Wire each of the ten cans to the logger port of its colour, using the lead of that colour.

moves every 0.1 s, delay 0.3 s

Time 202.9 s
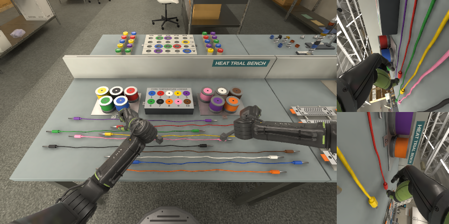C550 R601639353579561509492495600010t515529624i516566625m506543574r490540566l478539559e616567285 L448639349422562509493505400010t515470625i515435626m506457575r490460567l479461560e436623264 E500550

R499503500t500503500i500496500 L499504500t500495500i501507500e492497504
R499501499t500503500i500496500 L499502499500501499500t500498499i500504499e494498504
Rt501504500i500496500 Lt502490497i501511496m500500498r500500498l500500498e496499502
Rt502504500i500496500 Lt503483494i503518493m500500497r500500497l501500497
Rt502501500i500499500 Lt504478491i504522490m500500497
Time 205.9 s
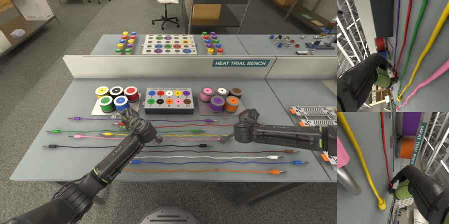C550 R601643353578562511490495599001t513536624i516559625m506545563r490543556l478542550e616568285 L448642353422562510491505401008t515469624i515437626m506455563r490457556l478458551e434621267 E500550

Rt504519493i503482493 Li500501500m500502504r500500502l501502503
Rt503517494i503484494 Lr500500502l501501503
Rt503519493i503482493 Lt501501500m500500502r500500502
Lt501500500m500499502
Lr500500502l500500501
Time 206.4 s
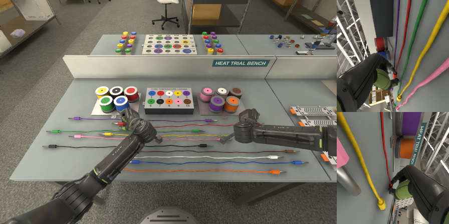C550 R601643353578562511490494599001t514536624i516559625m506545563r490543556l478542550e616568285 L448642353422562510491505401012t514474624i515435626m506458571r490459562l479462557e434621267 E500550

hold
Lt501499501i500503500m500499502r500500502l500499501
L499500499t501496500i501505500
L499501499t501495500i501506500
Lt501494500i501506500
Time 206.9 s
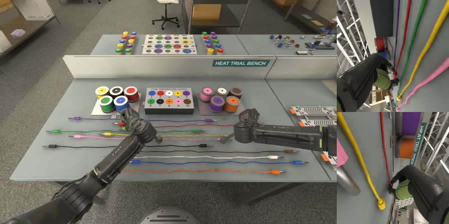C550 R601643353578562511490494599001t514536624i517559625m506545563r490543556l478542550e616568285 L448642353422562510491505401012t514474624i515435626m507457573r490459565l479462559e434621267 E500550

Lt501495500i500505500
L499500500t501495500i500506500
Lt501497499i500503499
Lt503489497i502510496m500500498r500500498l500500499
Lt503481493i503517492m500500497r500500497l501500497
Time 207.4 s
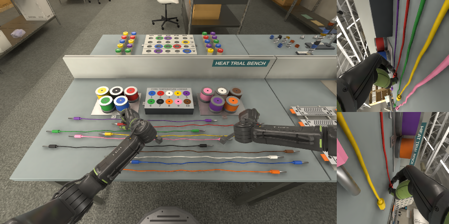C550 R601643353578562511490494599001t514536624i517559625m506545563r490543556l478542550e616568285 L448643353422562510491505401004t513468625i516443626m507457575r490459566l479461559e434621267 E500550

Lt504478492i504522490m500500497r500500497
Li504521491m500500497r500500497l501499497
Rt504519493 Lm500500497r500500497
R499492499500499502500 L500492499500500497500m500500497r500500497l500500498
R498481500500499505500 L500481500500500493500m500500497r500500497l500500498
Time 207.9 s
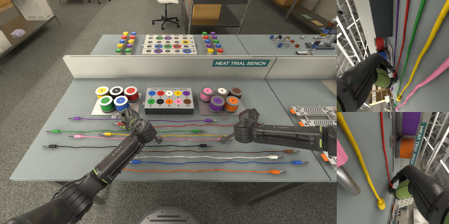C550 R601643353578562511490494599001t514536624i517559625m506545563r490543556l478542550e616568285 L448643353422562510491505401001t514466624i516444625m507456571r490459563l479460556e434621267 E500550

R498470507500500508500t504515495i501485495 L499471506500499489500t503483494i503517493m500500497l500500498
R497466514500501511500t503508497i500491497 L500466513500499485500t502490497i502511496m500500497r500499497l500499498
R494468518500501512500t503507498i500492498 L501466518500499483500t502491498i502510497m500500497l500499498e497487523
R490472519500501512500 L500468518500499482500m500500497e492484526
R480475516500501513500e497487507 L499472514500499483500m500499498r499499498l500499499e495487519
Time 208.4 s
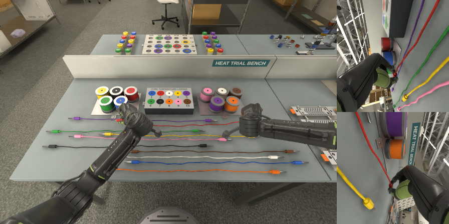C550 R600635355572569511490494599001t514536624i516560625m506545563r490543556l478542550e619565282 L449634355430571510492506400002t514467624i516444625m507456567r490459559l479460553e433620269 E500550

R469477511500500514500t501508497i501492497 L499476509500500484500m500499498
R459479506500500514500 L499480505500500487500
R454481503500501515500 L499484502500500489500
R451482502500501515500 L499487502500499490500
R450483502500501515500t500508498e486496516 L499487502500499490500e497495507
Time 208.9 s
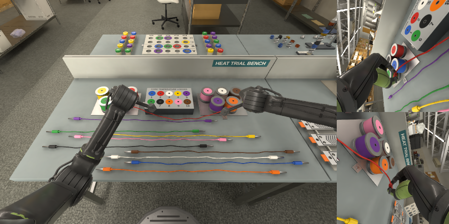C550 R587621363551586510494492600002t516535624i516559625m506545562r490543556l478542550e619557285 L450619363457590509496508400003t514467625i517444626m507455563r490458556l478458551e432614279 E500550

R450483502500501515500e485496517 L499486502500500490500e490492508
R450483501500500515500e485498516 L498485501500500490500e491493507
R450484501500500516500e484500515 L498484501500499489500
R450484501500501516500e483502515 L498485501500499489500
R451484501500501515500e482502515 L499486501500500489500
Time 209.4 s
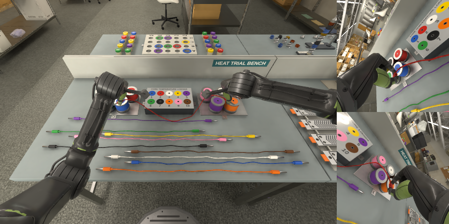C550 R559613364525596509498492600002t515535624i516559625m506545562r490543556l478542550e612556293 L451612364475596508498508400003t514467625i517444626m507455563r490458556l478458551e430611283 E500550

R451485501500501515500e481501515 L499487502500500489500
R451484501500501515500t499509498 L499488503500499489500
R451484501500500515500 L499489504500499489500
R451487502500500516500 L499490505500500489500e497495504
R451489506500501517500 L499491506500500489500e491494504
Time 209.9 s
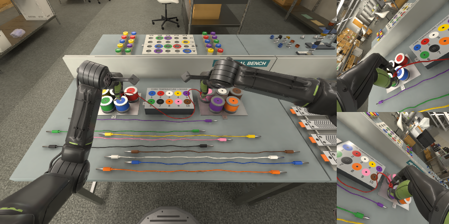C550 R531605365496600508502492600002t514535624i516559625m506545562r490543556l478542550e602556301 L451606366495600508501508400003t514467625i517444626m507455563r490458556l478458551e431609285 E500550

R457494511500501516500 L498492509500499488500e493494504
R465500515501501514500 L498494512500499485500e499496505
R473507519501501513500t502509497 L498497518500499483500
R479510522501500513500t502510496i501491497 L499502523500499482500e502495506
R483514526500500512500t502512496i502489496 L500507528501499482500e496492506
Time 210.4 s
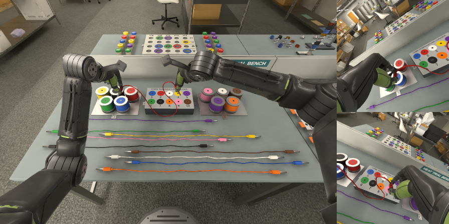C550 R506601370468595508505494600002t513535624i516559625m506545562r490543556l478542550e590561307 L452602370518598508504507400003t514467625i517444626m507455563r490458556l478458551e430606287 E500550

R485519530500501512500t502514495i502486495 L499512532501499482500t502488496i501511496r500499500
R486521531501501513500t503516494i503484494 L497515533501499482500t502486496i501513495
R488521530501501512500t503518493i503483493 L499516532500499483500t502484495i502516494e504488513
R493519525501501509500t503519493i503481493 L500516527500499488500t503482494i503518493e497487511
R497517518501500506500 L500515520501500493500t503480493i504520492e497489509
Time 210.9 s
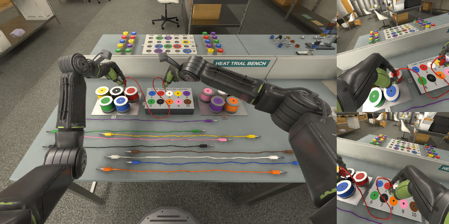C550 R495609385447584507508496600001t513536624i516559625m506545562r490543556l478542550e579570309 L452606386550586508507505400003t514467624i516444626m507455563r490457556l478458551e430602291 E500550

R499511510 L500510510501500497500t504478492i504521491e500493505
Rt503515494i503485494 L501503503
R501499499501501500500t502509497i501492497 Lt503482494i503517493
Rt502508498i501493498 Lt502489497i502511496r500499499
Lt502490497i502509496
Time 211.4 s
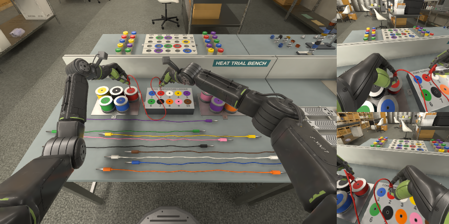C550 R492617394439579508508497600001t513536624i516559625m506545562r490543556l478542550e572575309 L452613396561578508508504400002t514467624i516444626m507455563r490457556l478458551e430598295 E500550

Rt502508498
hold
Li501510497
R501498497 L501498498
hold
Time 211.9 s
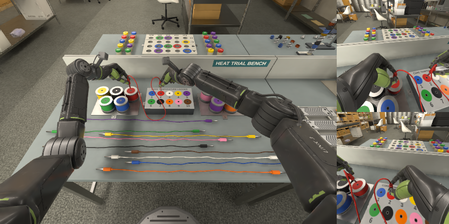C550 R492617394439579509509496600002t513536624i516560625m506545562r490543556l478542550e572575309 L452613396561579509508504400003t514467624i517443625m507455563r490457556l478458551e430598295 E500550

R501498498
L501499499
hold
R500499498 L501499499500500499500
R501502497499500501500 L501502499497500498500
R501504497498500502500 L500504499496500497500
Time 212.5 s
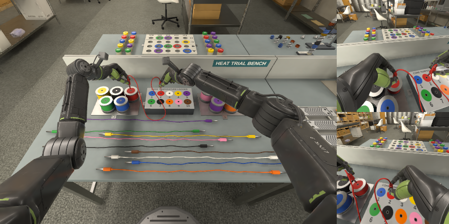C550 R492617394439579509509496600002t513536624i516560625m506545562r490543556l478542550e572575309 L452613396561579509508504400003t514467624i516443626m507455562r490457556l478458551e430598295 E500550

R501505498 L500504500
R501504498 L500504500499500500500
R501503498 L501503499
R501503498 L501503498
R500504498 L501504498
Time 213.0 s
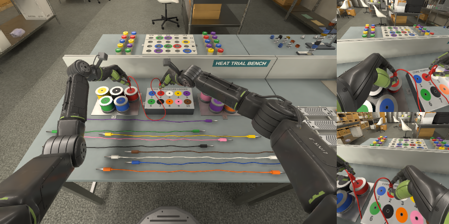C550 R492619393438578507509498600002t513536624i516560625m506545562r490543556l478542550e572576308 L452615396564577505509500400003t514467624i516443626m507455562r490457556l478458551e430597296 E500550

R500504499 L501504499
R500502499
hold
hold
R501503498 L500503498
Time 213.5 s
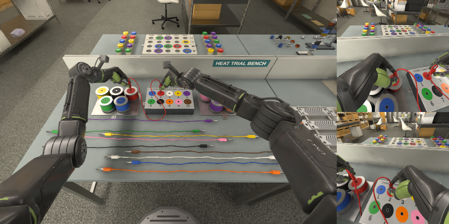C550 R492621393438578507509498600002t513536624i516560625m506545562r490543556l478542550e572577308 L452618396563577505509500400003t514467624i516443626m507455562r490457556l478458551e430597296 E500550

R501507498t502511497i502489496 L500507498t502488496i502514495
R501510499t502511496i502488495 L501510499t502487496
R501512499t501514495i502485494 L501512499t502484495i503517493
R501511499t501518493i503483493 L501511499t502481493i504520491
Rt501520492i503481492 Lt502478492i504522490
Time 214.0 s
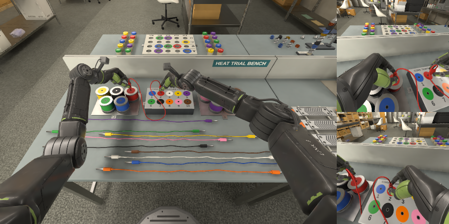C550 R491623393437578508509498600001t515536624i516559625m506545562r490543556l478542550e571578308 L452619397564577506509500400003t515467624i516443626m507455562r490457556l478458551e430598296 E500550

Rt502523491i504478491 Lt502475490i505524489
Rt502525489i505475489 Lt502472489i505526487
Rt502520492i504480492 L501504498t502478491i504521490
R500501498t500507498i501493498 L501502498t500492498i501508498
R499498498t500499500i499501500e501495501 L500499498t500501500i500499500
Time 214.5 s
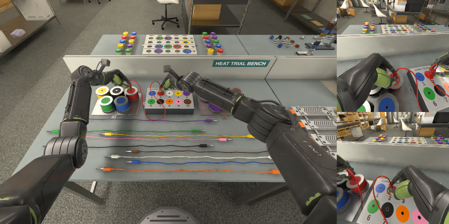C550 R491625394437577508509497600001t515536624i516559625m506545562r490543556l478542550e570579308 L452621397564577506509500400002t515467624i516444625m507455562r490456556l478458551e431598296 E500550

R499495498t499496500i498503499 L500497498t500503500i500497500
R499493498t500495500i499504499 L501494498500500500500t500505500i500496500
R496489498t501491500i499507500m500499505r500498504l501498504 L505489499t501509500i500488500m500501505r500502504l501502502
R492487498m500499504l500499503 L510486498t500506500i499490500m500501504r500501503l501503503
R486490496m500499507r500498507l501498505 L516488495t500502500i499494500m500501508r500502506l500502506e501501500
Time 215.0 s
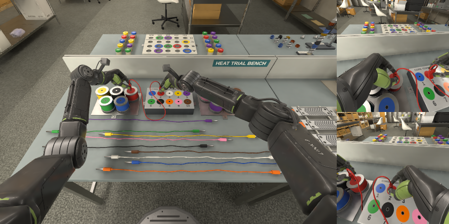C550 R491624393438578507509498600006t514533624i516563624m506545562r490543556l478542550e571578308 L452620396563577505509500400007t515470624i516441626m507455563r490457556l478458551e431598295 E500550

R483494494t500498501r500500504l500499503 L519492492m499500506r500501504e498504496
R483497493m500501504r500500504 L518497490m500500503r500500504l500500503e500507494
R487500493m500500502l500500502 L515500490m500500502r500500502l501500502
R493506494m500500502r500500502 L509506493m500500502r500500502
R498510496m500500503r500500502l501500502 L504511497m499500503r500500502l500500502
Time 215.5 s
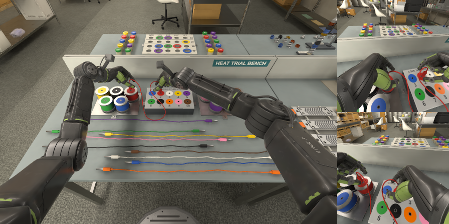C550 R484620391438578507509498600016t515525624i515569625m506544570r490541563l478539556e567576309 L460616394563577506509500400016t515475624i515431626m506457571r490459563l478461557e431600294 E500550

R500515498m499500503 L501515499m499500503r500500502l500500501
R502518499m499500504r500499501l500500502 L500518498m500499503r500501501e497502497
R503521498l500500501 L499521498r500501501e493502496
R503525497 L499524497r500501501e495503495
R502528497 L500526497m500499502
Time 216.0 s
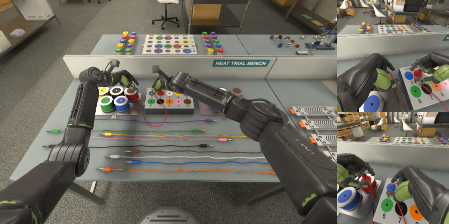C550 R481624391438578508509497600016t515525625i515569625m506543573r490541565l479539558e565579309 L462620393564577506509501400016t515475624i515431626m506457573r490459565l478461559e432602293 E500550

R501521498m501501502 L501520497m500499502
R501521497r500500501 L501520496
R501521497 L501520497
hold
Rm500500502
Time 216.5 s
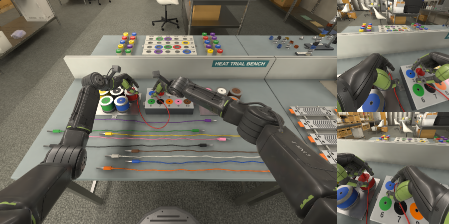C549 R482627392438578510509494599016t515525625i515569625m506544575r490540566l478539559e563581310 L461624394562578509509504400016t515475624i515431626m506456574r490459566l478461559e429603293 E500550

R502518498 L501518497r500501500
R503505497496500499500 L499508497495500501500
R505490497496500495500m500500501 L496495497496500505500
R510474496497501492500e511479507 L493483494498501510500
R516465492499501490500e516474507 L490475488500501513500
R523469486500500487500m500500499 L490478482501501515500
